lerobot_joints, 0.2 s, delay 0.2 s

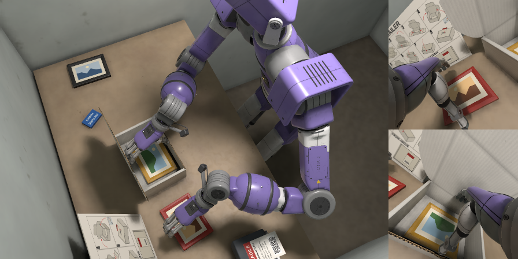R joints 51 9 -48 107 1 -90 44, 489 23 893, 5 1 -100, 99 10 5, 96, tips 15 -24 116, 21 117 117, 4 118 118, -13 119 114. L joints 28 49 -20 119 22 -73 45, 459 278 862, 2 0 -100, -99 -16 -2, 96, tips 15 30 112, 21 -124 112, 4 -125 113, -13 -124 110. Torso joints 465. Base. Camera 548 551 2092, -18 -41 -90, -91 41 0
{"right_j1.pos": 50.9, "right_j2.pos": 8.9, "right_j3.pos": -47.6, "right_j4.pos": 106.9, "right_j5.pos": 0.8, "right_j6.pos": -90.3, "right_j7.pos": 43.7, "right_grip.pos": 100, "right_thumb_x.pos": 14.8, "right_thumb_y.pos": -24.0, "right_thumb_z.pos": 116.0, "right_index_x.pos": 20.9, "right_index_y.pos": 117.5, "right_index_z.pos": 116.6, "right_middle_x.pos": 4.1, "right_middle_y.pos": 118.1, "right_middle_z.pos": 118.2, "right_ring_x.pos": -12.5, "right_ring_y.pos": 119.0, "right_ring_z.pos": 114.4, "left_j1.pos": 27.7, "left_j2.pos": 48.8, "left_j3.pos": -20.1, "left_j4.pos": 118.8, "left_j5.pos": 22.1, "left_j6.pos": -72.5, "left_j7.pos": 45.5, "left_grip.pos": 100, "left_thumb_x.pos": 14.9, "left_thumb_y.pos": 30.2, "left_thumb_z.pos": 112.5, "left_index_x.pos": 21.1, "left_index_y.pos": -124.3, "left_index_z.pos": 112.1, "left_middle_x.pos": 3.9, "left_middle_y.pos": -124.5, "left_middle_z.pos": 113.4, "left_ring_x.pos": -12.6, "left_ring_y.pos": -124.1, "left_ring_z.pos": 109.8, "t1.pos": 465.4, "forward.pos": 0.0, "left.pos": 0.0, "turn_left.pos": 0.0}

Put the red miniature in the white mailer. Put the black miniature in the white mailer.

{"right_j1.pos": 49.6, "right_j2.pos": 16.6, "right_j3.pos": -43.7, "right_j4.pos": 115.7, "right_j5.pos": 0.4, "right_j6.pos": -98.7, "right_j7.pos": 51.2, "right_grip.pos": 100, "right_thumb_x.pos": 14.8, "right_thumb_y.pos": -24.4, "right_thumb_z.pos": 115.7, "right_index_x.pos": 20.9, "right_index_y.pos": 117.5, "right_index_z.pos": 116.6, "right_middle_x.pos": 4.1, "right_middle_y.pos": 119.1, "right_middle_z.pos": 118.0, "right_ring_x.pos": -12.5, "right_ring_y.pos": 119.0, "right_ring_z.pos": 114.4, "left_j1.pos": 27.7, "left_j2.pos": 48.8, "left_j3.pos": -20.0, "left_j4.pos": 118.8, "left_j5.pos": 22.2, "left_j6.pos": -72.5, "left_j7.pos": 45.5, "left_grip.pos": 100, "left_thumb_x.pos": 15.0, "left_thumb_y.pos": 26.9, "left_thumb_z.pos": 114.1, "left_index_x.pos": 21.1, "left_index_y.pos": -119.0, "left_index_z.pos": 114.9, "left_middle_x.pos": 4.0, "left_middle_y.pos": -121.4, "left_middle_z.pos": 114.9, "left_ring_x.pos": -12.6, "left_ring_y.pos": -123.8, "left_ring_z.pos": 110.0, "t1.pos": 465.0, "forward.pos": -0.1, "left.pos": 0.0, "turn_left.pos": 0.0}
